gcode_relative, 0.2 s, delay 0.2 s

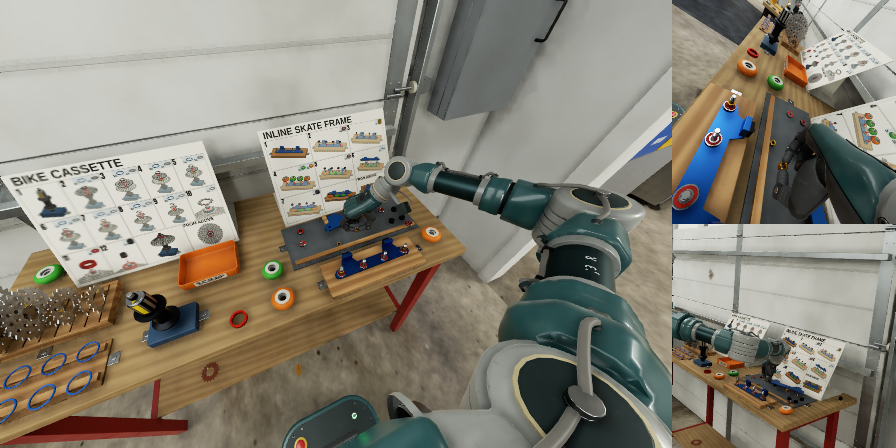R 508 -258 49, 0 0 -100, 32 95 0, 1, tips 18 34 106, 18 57 108, 7 43 65, -9 41 58, -21 40 53. Base. Head -23 48. Camera 127 -35 566, 62 -26 -74, -39 -92 0

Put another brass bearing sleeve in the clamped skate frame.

G91 G1 X-35.4 Y-14.4 Z0.1 A-0.4 B0.4 C-2.8 S0.1
